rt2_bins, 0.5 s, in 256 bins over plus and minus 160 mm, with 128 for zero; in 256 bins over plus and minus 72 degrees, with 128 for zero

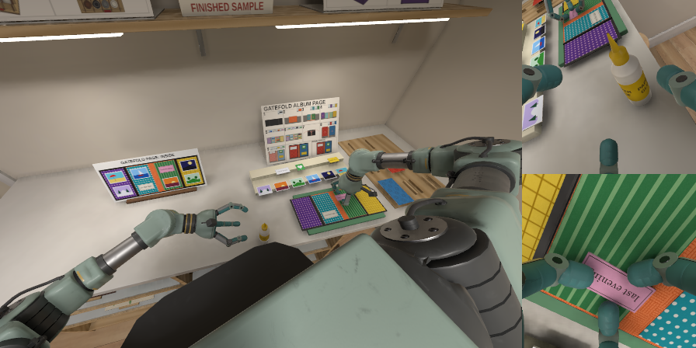R 304 -582 16, -2 -9 -100, 26 96 -9, 31, tips 0 -22 133, 21 12 133, -21 12 133. L 359 -106 119, -28 -88 -38, -96 28 6, 86, tips 0 51 146, 44 -25 147, -45 -26 147. Base. Head -29 49. Camera 94 -39 685, 58 -31 -75, -48 -88 0

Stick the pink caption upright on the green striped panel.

0 128 128 133 128 128 128 225 128 128 128 127 128 128 129 128 128 128 128 128 128 128 128 100 128 128 128 128 128 128 128 128 128 128 128 128 128 128
